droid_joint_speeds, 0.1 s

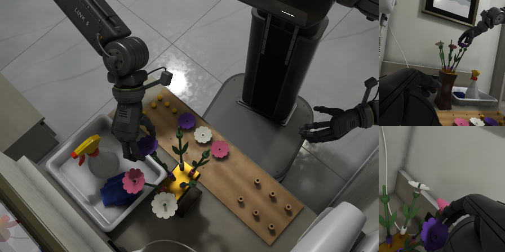R joints 102 47 -113 121 47 -46 90, 510 -78 1095, 4 31 -95, 98 17 10, 48, tips 14 10 105, 18 70 105, 3 70 106, -8 34 55, -18 33 50. L joints -55 13 21 115 122 -61 -61, 196 200 925, 15 -87 -47, -91 6 -40, 81, tips 13 11 103, 17 -89 104, 3 -90 106, -11 -90 102, -24 -88 86. Torso joints 835. Base. Camera 687 201 1912, -29 -25 -92, -52 85 -6

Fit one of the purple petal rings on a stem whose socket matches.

[-0.08, -0.05, 0.01, -0.04, -0.09, 0.00, 0.05, 0.59, 0.000, 0.000, 0.000, 0.000, 0.000, 0.000, 0.000, 0.000, 0.000, 0.000, 0.000, 0.000, 0.000, 0.000, 0.000, 0.00, 0.00, 0.00, 0.00, 0.00, 0.00, 0.00, 0.00, 0.000, 0.000, 0.000, 0.000, 0.000, 0.000, 0.000, 0.000, 0.000, 0.000, 0.000, 0.000, 0.000, 0.000, 0.000, 0.000, 0.000, 0.000, 0.00]
